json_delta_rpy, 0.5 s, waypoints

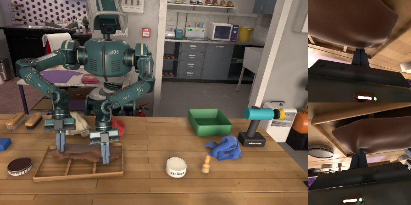R 658 -88 58, 58 11 -81, -20 98 -1, 3. L 691 94 35, 41 9 -91, -23 97 0, 1. Base. Camera 1351 229 604, -90 5 -43, 3 100 6

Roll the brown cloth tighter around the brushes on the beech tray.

{"right": {"position": {"x": 0.1, "y": -0.1, "z": 0.3}, "grip": 0.00}, "left": {"position": {"x": 14.6, "y": 11.7, "z": 5.2}, "rotation": {"roll": 1.1, "pitch": -4.5, "yaw": 3.3}, "grip": 0.03}, "base": {"forward": 0.0, "left": 0.1, "turn_left": 0.0}}
